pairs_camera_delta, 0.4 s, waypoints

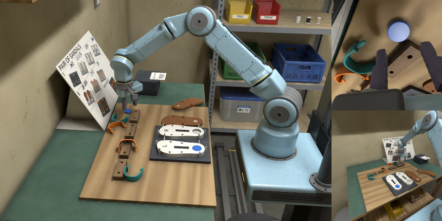R -164 -17 1309, -2 86 52, 74 -34 59, 43. Camera 718, 2 -86 -52

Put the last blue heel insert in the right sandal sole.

position x=-7 y=+12 z=+17 grip=-6
